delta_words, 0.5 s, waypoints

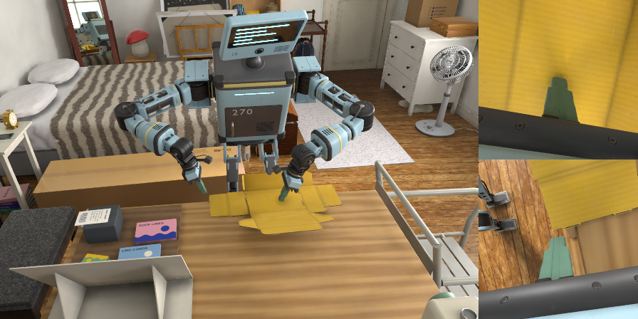R -176 936 1243, 34 94 -7, 6 -9 -99, 0. L 144 949 1200, -36 93 -3, -7 1 100, 0. Base. Camera 1767, -2 54 84, 100 3 0

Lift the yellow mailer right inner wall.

R right 16 down 38 near 5 ccw 1 tipright 7 L down 10 away 4 tipaway 1 tipright 1 B500500500
